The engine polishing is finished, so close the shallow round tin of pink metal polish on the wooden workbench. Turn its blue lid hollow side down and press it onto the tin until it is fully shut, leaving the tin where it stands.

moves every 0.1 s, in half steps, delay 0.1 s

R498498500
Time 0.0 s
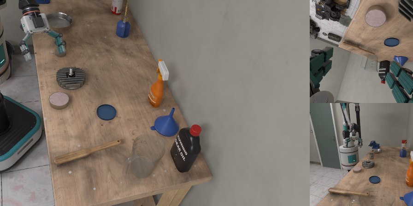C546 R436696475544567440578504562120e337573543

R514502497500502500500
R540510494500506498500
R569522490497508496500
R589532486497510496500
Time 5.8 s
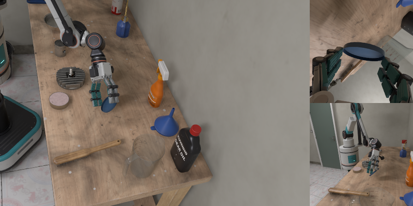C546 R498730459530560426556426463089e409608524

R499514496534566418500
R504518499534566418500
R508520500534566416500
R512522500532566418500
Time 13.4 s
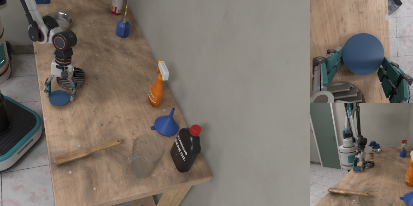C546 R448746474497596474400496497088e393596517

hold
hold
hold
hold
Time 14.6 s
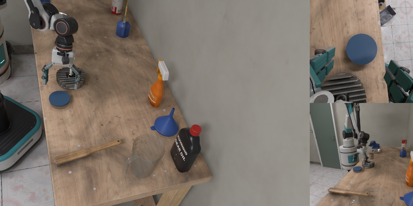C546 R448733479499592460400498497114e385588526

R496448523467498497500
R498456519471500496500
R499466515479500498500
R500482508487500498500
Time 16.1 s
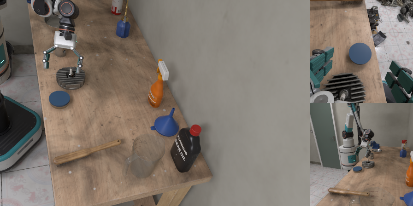C546 R448721485502577436400500497118e382585536

done
